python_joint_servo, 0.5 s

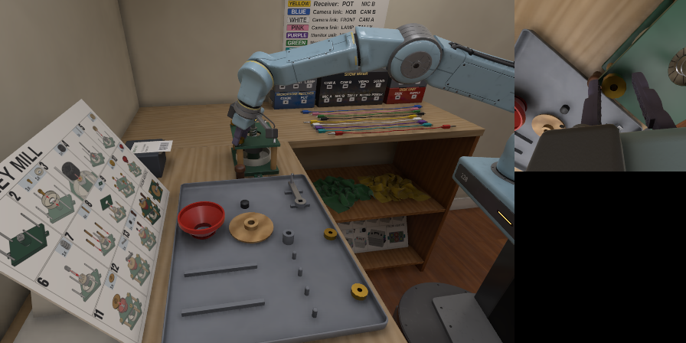R joints -6 67 -18 40 -7 64 1, 831 -18 120, 32 -13 -94, -36 -93 1, 36. Torso joints 582. Camera 710 713 451, 8 -86 -50, -100 -9 0
arm.servo_j([-0.102, 1.178, -0.307, 0.703, -0.126, 1.115, 0.016])
arm.gripper.move(0.036)
torso.move(0.582)

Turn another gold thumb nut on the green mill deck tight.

arm.servo_j([0.102, 1.126, 0.086, 0.788, -0.156, 1.092, -0.931])
